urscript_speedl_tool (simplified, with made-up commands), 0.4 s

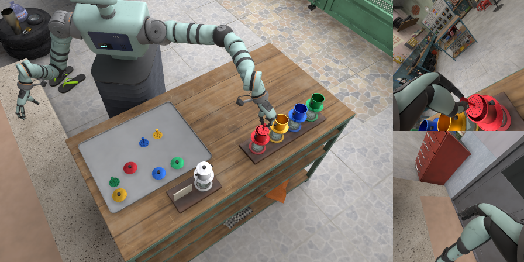R -799 1166 928, 0 100 0, -44 0 -90, 81, tips 13 -10 103, 18 89 104, 3 90 105. L 281 1006 731, 1 100 0, -79 1 61, 2, tips 13 -30 104, 13 -50 105, 6 -38 53. Base. Camera 1961, 0 82 57, 100 0 0

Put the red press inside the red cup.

right: speedl(in_tool([0.000, 0.000, 0.000, 0.00, 0.00, 0.00]), a=5)
right: rq_move(0)
right: set_thumb([0.000, 0.000, 0.000])
right: set_index([0.000, 0.000, 0.000])
right: set_middle([0.000, 0.000, 0.000])
left: speedl(in_tool([0.002, 0.001, 0.101, 0.01, -0.01, 0.00]), a=5)
left: rq_move(255)
left: set_thumb([0.000, 0.000, 0.000])
left: set_index([0.000, 0.000, 0.000])
left: set_middle([0.000, 0.000, 0.000])
set_base([0.000, 0.000, 0.000])
